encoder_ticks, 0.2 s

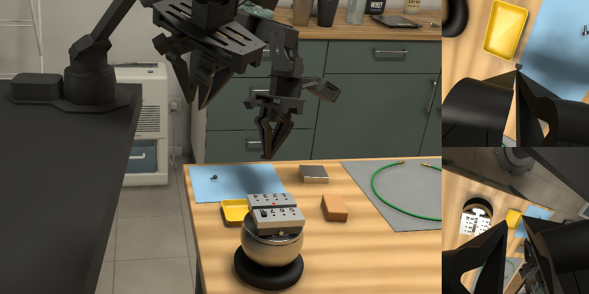R joints 47 7 78 11 86 3, 323 -132 255, -4 24 -97, -69 70 20, 19. L joints 42 45 50 16 76 49, 457 39 89, -7 -30 -95, -19 94 -28, 2. Camera 309 -712 473, 7 89 -44, 100 -5 5
2582,2131,2941,2175,3022,2085,19,2525,2560,2619,2232,2918,2610,2

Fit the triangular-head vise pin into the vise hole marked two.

2572,2118,2997,2221,2923,1881,19,2520,2511,2675,2307,2890,2784,1
